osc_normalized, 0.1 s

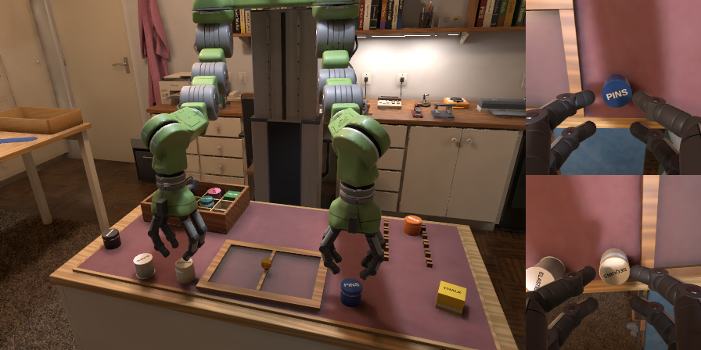R 689 -46 912, 6 2 -100, 2 100 2, 33, tips 19 -25 146, 18 25 147, -18 25 147, -18 -25 146. L 663 319 923, 0 0 -100, 2 100 0, 37, tips 19 27 147, 18 -27 147, -18 -26 146, -18 26 147. Base. Camera 1261 340 1374, -87 -29 -40, -30 95 -3

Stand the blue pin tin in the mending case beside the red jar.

[0.002, 0.008, -0.052, 0.000, 0.000, 0.000, 0.47, 0.000, 0.000, 0.000, 0.000, 0.000, 0.000, 0.000, 0.000, 0.000, 0.000, 0.000, 0.000, 0.000, 0.000, 0.000, 0.000, 0.000, 0.000, 0.41, 0.000, 0.000, 0.000, 0.000, 0.000, 0.000, 0.000, 0.000, 0.000, 0.000, 0.000, 0.000, 0.000, 0.000, 0.000]
